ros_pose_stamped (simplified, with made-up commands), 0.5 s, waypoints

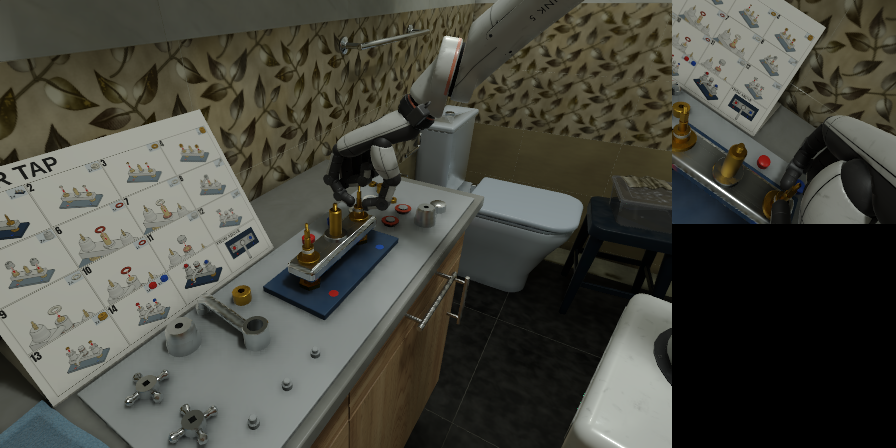R 620 19 95, 0 12 -99, 97 25 3, 5, tips 25 46 155, 26 82 157, 9 63 91, -14 60 81, -31 59 75. Base. Camera 192 515 453, 60 -61 -52, -72 -69 -2
pose: {position: {x: 0.6198, y: 0.0195, z: 0.0951}, orientation: {x: -0.610, y: -0.790, z: -0.045, w: 0.038}}
gripper: {position: 0.0053}
thumb: {thumb_x: 0.0246, thumb_y: 0.0463, thumb_z: 0.1548}
index: {index_x: 0.0257, index_y: 0.0825, index_z: 0.1569}
middle: {middle_x: 0.0090, middle_y: 0.0634, middle_z: 0.0912}
ring: {ring_x: -0.0144, ring_y: 0.0602, ring_z: 0.0815}
little: {little_x: -0.0314, little_y: 0.0588, little_z: 0.0746}
base: {forward: 0.0000, left: 0.0000, turn_left: 0.000}

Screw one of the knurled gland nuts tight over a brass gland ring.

pose: {position: {x: 0.6197, y: 0.0199, z: 0.1217}, orientation: {x: -0.559, y: -0.828, z: -0.026, w: 0.017}}
gripper: {position: 0.0209}
thumb: {thumb_x: 0.0235, thumb_y: 0.0372, thumb_z: 0.1548}
index: {index_x: 0.0235, index_y: 0.0956, index_z: 0.1564}
middle: {middle_x: 0.0090, middle_y: 0.0618, middle_z: 0.1044}
ring: {ring_x: -0.0142, ring_y: 0.0587, ring_z: 0.0898}
little: {little_x: -0.0303, little_y: 0.0557, little_z: 0.0814}
